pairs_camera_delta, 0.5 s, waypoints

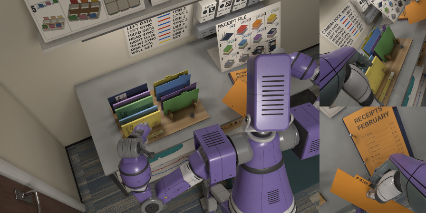R 483 -96 1494, -60 78 18, 36 7 93, 0, tips 15 41 124, 24 53 125, 6 53 125, -10 43 56. L -61 148 1201, 4 46 89, -24 87 -44, 96, tips 15 12 123, 21 -106 124, 4 -106 125, -13 -107 122. Base. Camera 1432, -4 -46 -89

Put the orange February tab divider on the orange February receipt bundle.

R: position x=+50 y=-59 z=+29 rotation rx=-8.6 ry=-2.4 rz=+20.3 thumb thumb_x=+1 thumb_y=+15 thumb_z=-6 index index_x=-1 index_y=-6 index_z=-2 middle middle_x=-1 middle_y=-8 middle_z=-4 ring ring_x=+0 ring_y=+1 ring_z=+0 | L: rotation rx=+0.0 ry=+0.0 rz=+0.0
